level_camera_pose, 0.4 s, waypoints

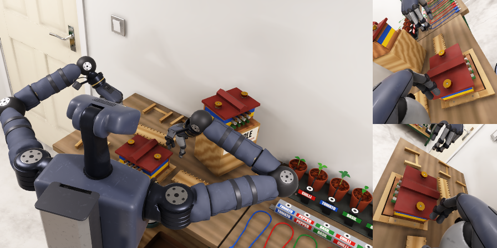R 29 956 1093, 0 100 0, -57 0 82, 46, tips 15 16 124, 24 77 125, 6 77 125, -10 41 66, -21 39 59. L -230 957 1275, 0 100 0, -94 0 34, 45, tips 15 -17 124, 24 -76 125, 6 -77 125, -10 -40 66, -22 -39 59. Base. Camera 1153, 4 61 79, 100 -7 0
R507739523500600500443500582046t500500500i500500500m500500500r500500500l500500500 L442739569500600500406500534045t500500500i500500500m500500500r500500500l500500500 B500500500

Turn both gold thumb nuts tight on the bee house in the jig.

R514737518500600500442500582045 L436737573500600500403500526044l501500500 B500500499
